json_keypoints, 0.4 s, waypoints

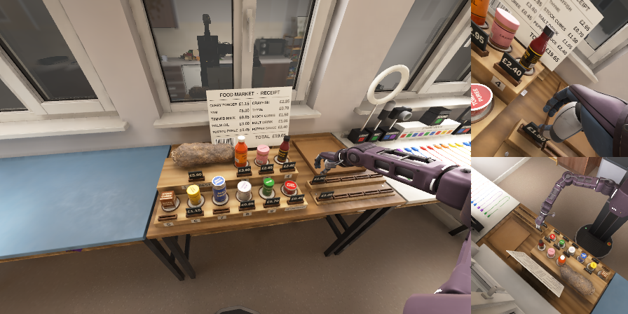R 557 -432 133, 7 0 -100, 100 0 7, 21, tips 13 22 104, 20 56 105, 5 56 105, -9 34 56, -18 33 50. Base. Head -8 40. Camera 135 -15 607, 75 -10 -65, -13 -99 0
{"arm": {"points": [548.9, -432.8, 252.4, 536.3, -432.5, 131.3, 577.3, -432.3, 134.0], "thumb": [12.7, 22.5, 104.3], "index": [19.7, 56.2, 104.9], "middle": [5.5, 56.1, 105.1], "ring": [-8.6, 33.8, 55.5], "little": [-18.1, 32.9, 49.9]}, "base": [0.0, 0.0, 0.000], "head": [-0.131, 0.706]}

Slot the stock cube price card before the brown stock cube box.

{"arm": {"points": [552.5, -453.6, 233.2, 540.2, -454.0, 112.1, 581.2, -453.8, 114.9], "thumb": [13.0, 22.7, 104.2], "index": [19.6, 55.9, 104.8], "middle": [5.5, 56.2, 105.0], "ring": [-8.7, 33.6, 55.1], "little": [-17.4, 33.0, 49.1]}, "base": [0.0, -0.1, 0.000]}
